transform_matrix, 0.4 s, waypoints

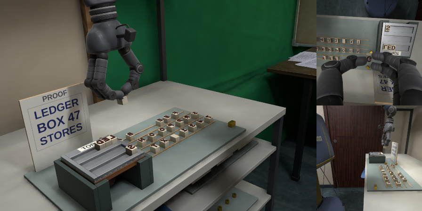R 729 -28 180, -12 -5 -99, -13 99 -4, 9, tips 0 -17 159, 15 14 161, -15 14 161. Base. Camera 125 316 421, 74 -56 -37, -62 -79 -5
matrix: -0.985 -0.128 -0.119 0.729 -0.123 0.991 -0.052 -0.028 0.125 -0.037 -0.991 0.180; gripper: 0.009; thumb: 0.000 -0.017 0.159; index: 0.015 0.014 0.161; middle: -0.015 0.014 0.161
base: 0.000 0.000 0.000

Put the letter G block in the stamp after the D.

matrix: -0.980 -0.130 -0.151 0.697 -0.121 0.990 -0.068 0.064 0.158 -0.048 -0.986 0.175; gripper: 0.000; thumb: 0.000 -0.013 0.157; index: 0.015 0.011 0.159; middle: -0.015 0.011 0.159
